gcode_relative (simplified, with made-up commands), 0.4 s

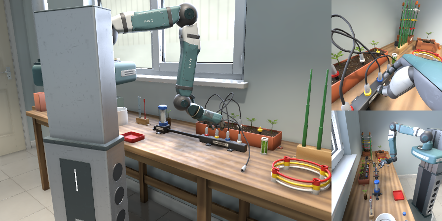R 376 -386 105, 63 -8 -78, -6 -100 5, 14, tips 15 26 124, 15 68 125, 6 43 74. Base. Camera -791 -603 459, 90 37 -22, 37 -93 -2

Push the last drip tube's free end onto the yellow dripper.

G91 G1 X-76.0 Y-47.7 Z0.1 A0.8 B8.9 C-4.1 S14.4
